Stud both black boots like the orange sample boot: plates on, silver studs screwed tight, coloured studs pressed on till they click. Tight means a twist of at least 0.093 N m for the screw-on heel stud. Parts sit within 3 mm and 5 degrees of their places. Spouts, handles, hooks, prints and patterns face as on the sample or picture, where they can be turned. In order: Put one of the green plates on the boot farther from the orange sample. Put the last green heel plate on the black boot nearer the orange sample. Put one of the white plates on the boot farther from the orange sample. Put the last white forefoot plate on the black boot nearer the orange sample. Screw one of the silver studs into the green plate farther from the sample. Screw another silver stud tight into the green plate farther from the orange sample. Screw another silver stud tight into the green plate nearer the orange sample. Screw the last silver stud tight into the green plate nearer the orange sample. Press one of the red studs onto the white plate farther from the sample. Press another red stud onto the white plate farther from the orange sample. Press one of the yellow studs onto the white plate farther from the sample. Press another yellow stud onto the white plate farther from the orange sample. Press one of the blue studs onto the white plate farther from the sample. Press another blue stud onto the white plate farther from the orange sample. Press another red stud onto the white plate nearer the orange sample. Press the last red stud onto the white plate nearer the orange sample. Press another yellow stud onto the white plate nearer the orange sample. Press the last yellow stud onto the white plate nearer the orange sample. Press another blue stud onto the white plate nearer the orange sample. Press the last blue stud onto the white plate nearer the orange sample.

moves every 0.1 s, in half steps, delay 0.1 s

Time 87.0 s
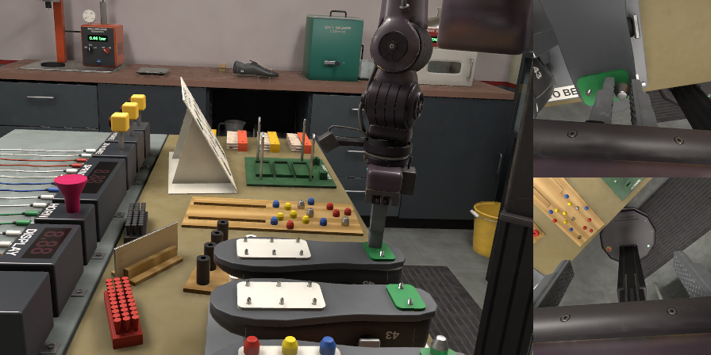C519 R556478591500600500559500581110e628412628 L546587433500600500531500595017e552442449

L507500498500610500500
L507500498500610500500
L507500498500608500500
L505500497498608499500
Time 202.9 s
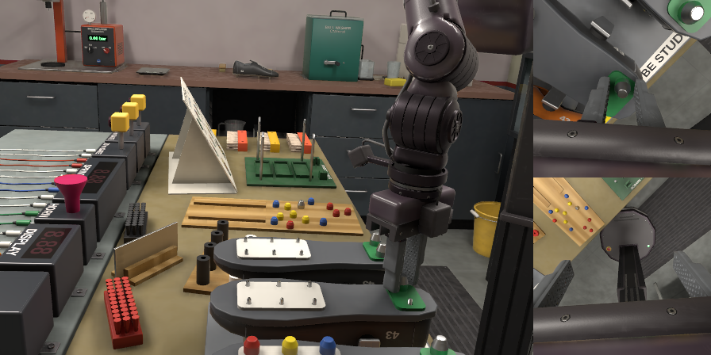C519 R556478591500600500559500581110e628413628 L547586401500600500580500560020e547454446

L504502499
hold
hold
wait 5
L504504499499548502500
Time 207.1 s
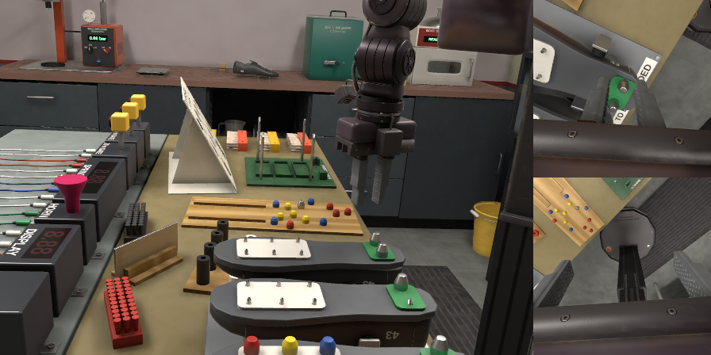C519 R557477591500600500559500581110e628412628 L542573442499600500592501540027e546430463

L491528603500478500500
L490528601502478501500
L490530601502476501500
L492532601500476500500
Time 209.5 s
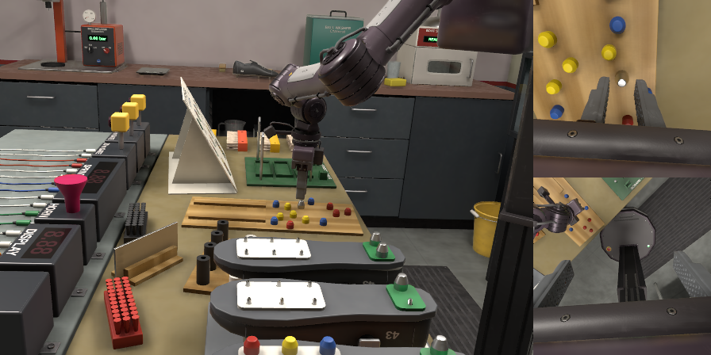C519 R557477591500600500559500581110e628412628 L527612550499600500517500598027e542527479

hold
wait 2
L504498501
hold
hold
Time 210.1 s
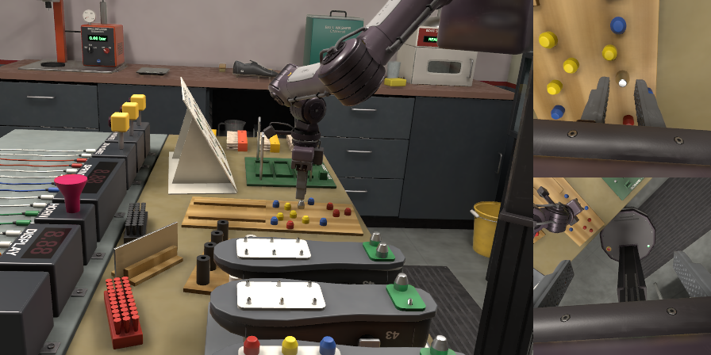C519 R557478591500600500559500581110e628412628 L527612550500600500518500598027e542527479

hold
L504510501
L506520502
L506528500
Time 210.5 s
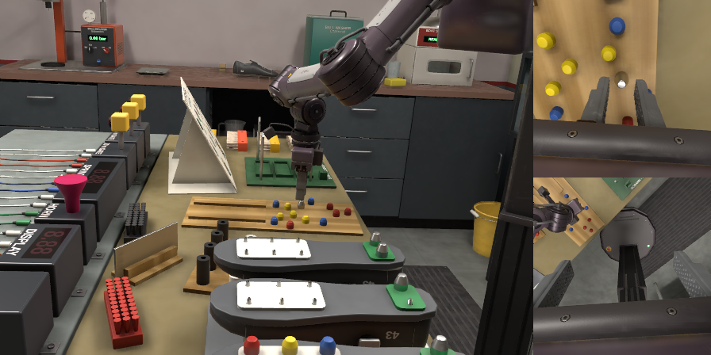C519 R556478591500600500559500581110e628412628 L527613550500600500518500598027e542527479

L504532499
L502524499
L502514499
L504508501
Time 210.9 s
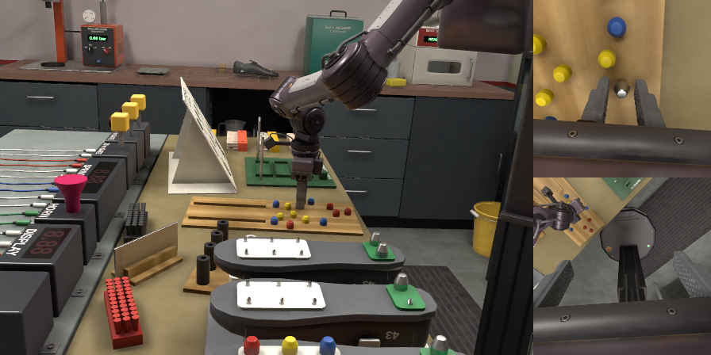C519 R557478591500600500559500581110e628412628 L527619550500600500518500598027e543528479

hold
hold
L502498499500500500473
hold
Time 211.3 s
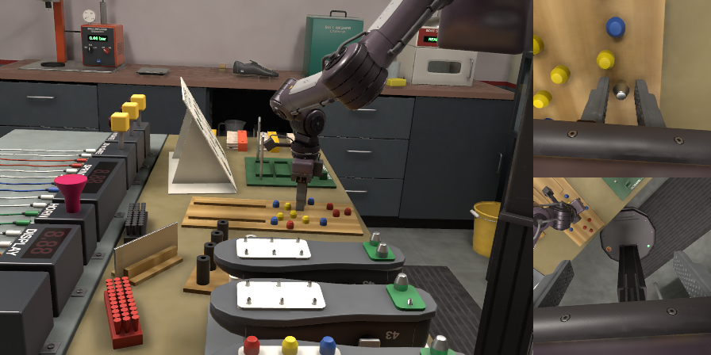C519 R557478591500600500559500581110e628412628 L527620551500600500518500598027e543529480

hold
hold
hold
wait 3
L504492493500498500500
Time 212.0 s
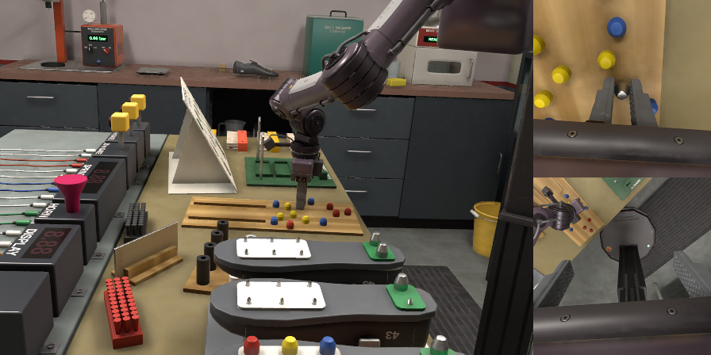C519 R557478591500600500559500581110e628412628 L527620550500600500518500598016e543529479

L505484481500496500500
L509476465500494500500
L511472451500492500500
L510466437500492500500
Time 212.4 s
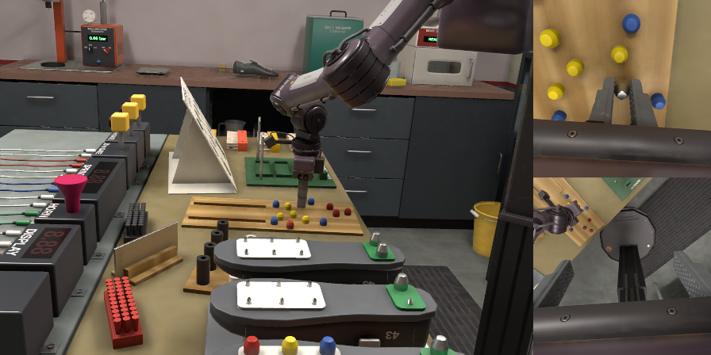C519 R556478591500600500559500581110e628412628 L527616546500600500515500599016e543526475

L512462423498492499500
L514462415500492500500
L515462411500492500500
L514462407500492500500
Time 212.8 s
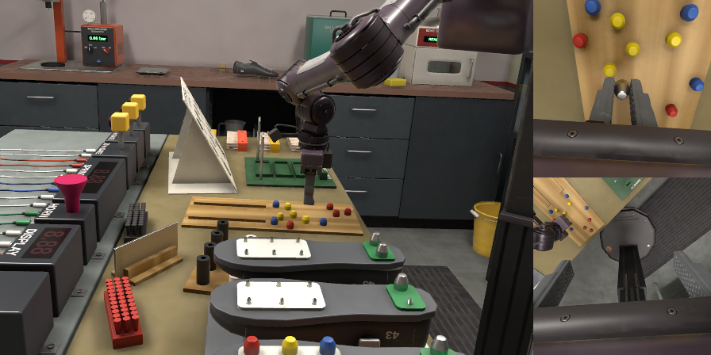C519 R556478591500600500559500581110e628412628 L530608529500600500508500600016e544514459

L514464407500492500500
L514464407500492500500
L514464407500492500500
L515466405498494499500
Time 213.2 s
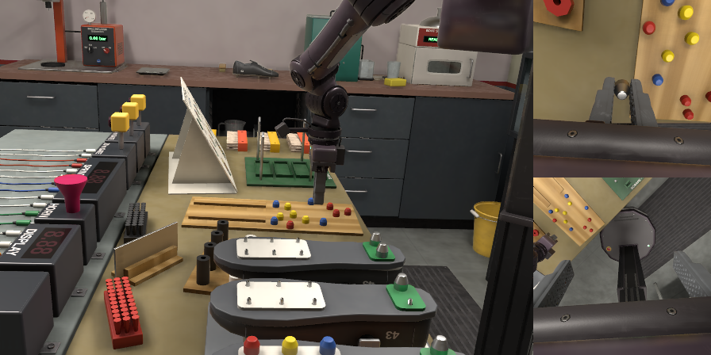C519 R557478591500600500559500581110e628412628 L533599508500600500502500600016e543487447

L513466404499494502500e491366520
L513466404499492502500
L511468402499492502500
L513470402500492500500
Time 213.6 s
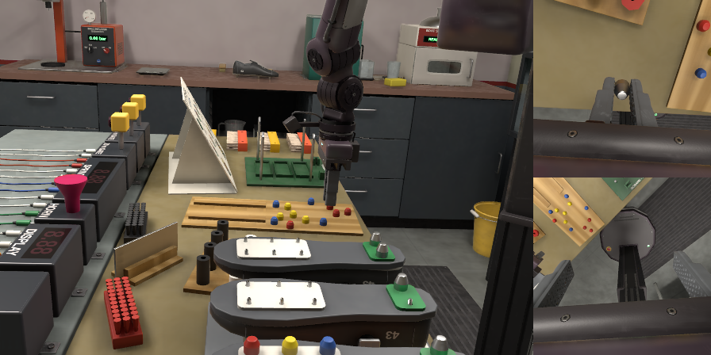C519 R556478591500600500559500581110e628413628 L535591487500600500496500600016e541456450

L515470403500492500500
L515472403500492500500
L515474403500492500500
L515476403500492500500
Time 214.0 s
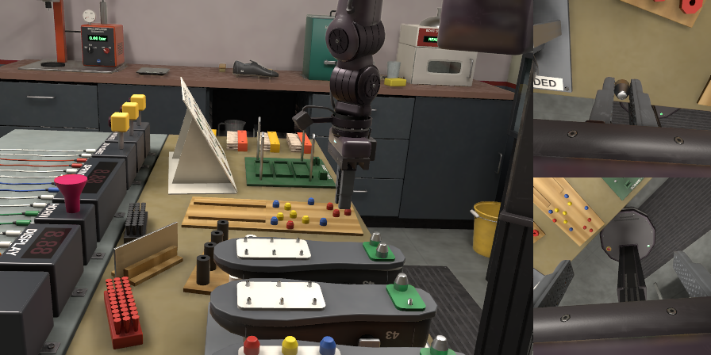C519 R557477591500600500559500581110e628412628 L538585466500600500490500599016e544439456

L517476403500492500500
L518478401499492502500
L518480401499492502500
L516480401500492500500
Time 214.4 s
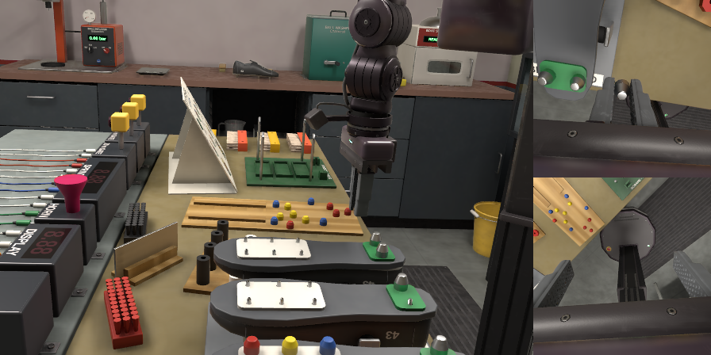C519 R556478591500600500559500581110e628412628 L541579444500600500483500599016e547434458

L516482399500494500500e494518490
L516488401500494500500
L518492401500492500500
L516496399500492500500
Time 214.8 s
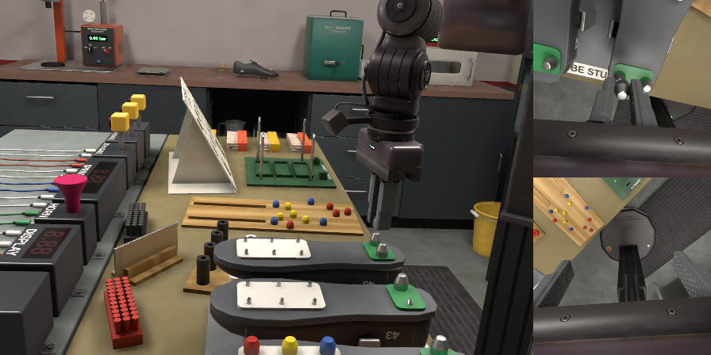C519 R557478591500600500559500581110e628413628 L544575421500600500478500598016e548436456

L518502401498492501500
L515514411498492501500
L513524427500492500500
L509532449500492500500
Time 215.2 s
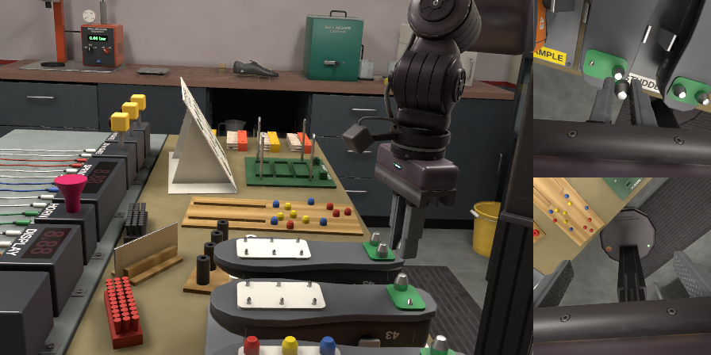C519 R557477591500600500559500581110e628413628 L547576399500600500472500596016e549445449

L506536469498492501500
L505528487498494501500
L505518497500496500500
hold
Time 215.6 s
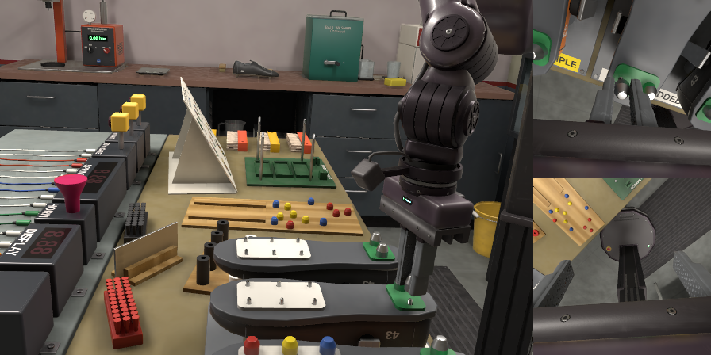C519 R556478591500600500559500581110e628413628 L548582391499600500466500594016e550455444

L504504499
L504502499
hold
L504502501
